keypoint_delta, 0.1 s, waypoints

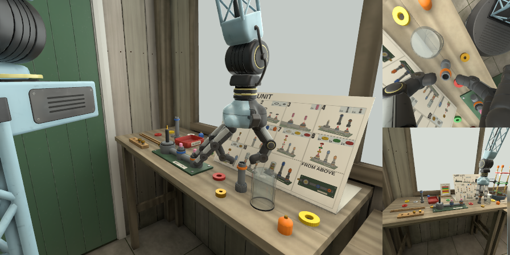R 138 226 534, -1 100 0, -100 -1 3, 40, tips 0 -33 158, 30 125 157, 0 31 160, -30 125 157. Camera 312, 0 23 97, 100 1 0

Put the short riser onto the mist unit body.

R500522500495500500504499499t500499500i500499500m500500500r500500500
